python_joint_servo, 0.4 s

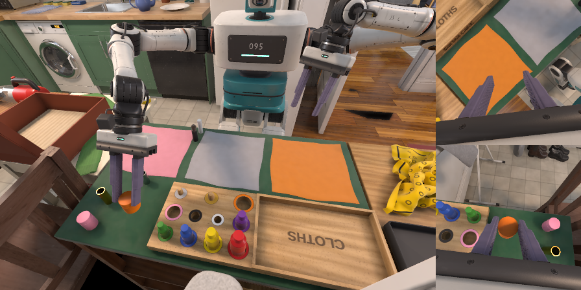R joints 108 35 -110 73 -97 57 42, 713 -252 122, 58 -1 -81, 0 -100 1, 41. L joints 122 65 -88 139 109 -85 42, 332 180 178, 28 -19 -94, -57 -83 0, 62. Torso joints 205. Base. Camera 913 46 553, -69 -19 -70, -22 97 -5
right.servo_j([1.878, 0.610, -1.929, 1.266, -1.685, 0.992, 0.735])
right.gripper.move(0.041)
left.servo_j([2.132, 1.128, -1.533, 2.422, 1.908, -1.482, 0.737])
left.gripper.move(0.062)
torso.move(0.205)
base.move(0.000, 0.000, 0.000)

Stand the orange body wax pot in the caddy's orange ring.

right.servo_j([1.922, 0.593, -1.921, 1.501, -1.754, 1.046, 0.944])
right.gripper.move(0.032)
